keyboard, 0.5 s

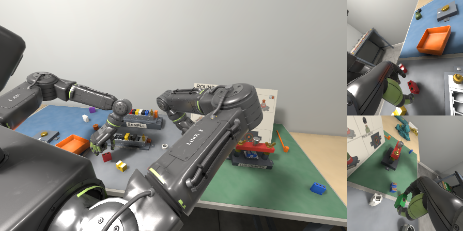R 88 466 522, 1 100 0, 94 -1 -34, 20, tips 15 22 125, 15 68 125, 6 45 63, -10 42 56, -22 42 51. L -293 518 540, 0 100 1, 85 -1 52, 32, tips 15 -14 124, 15 -79 126, 6 -44 74, -10 -40 66, -22 -39 60. Base. Camera 1463, 1 52 85, 100 -2 0

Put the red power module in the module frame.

R> x15 L> a1 f25 w1 x1
